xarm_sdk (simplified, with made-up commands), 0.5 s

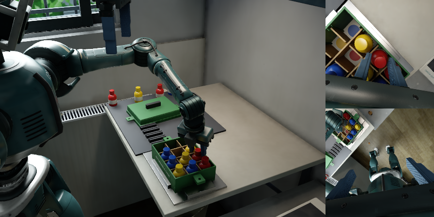R 351 -25 1410, 0 0 -100, 0 -100 0, 110. L 533 211 949, 12 25 -96, 90 -43 0, 36. Base. Camera 529 -637 1597, -12 86 -49, 99 13 -1
right.set_servo_cartesian([351.3, -25.2, 1409.8, -180.0, 0.0, 0.0])
right.set_gripper_position(850)
left.set_servo_cartesian([533.2, 210.7, 949.4, 179.9, -16.2, 64.4])
left.set_gripper_position(275)
base.move(0.0, 0.0, 0.0)

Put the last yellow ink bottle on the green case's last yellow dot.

left.set_servo_cartesian([511.0, 244.5, 988.0, 180.1, -15.2, 64.4])
base.move(-0.2, -0.1, 0.0)
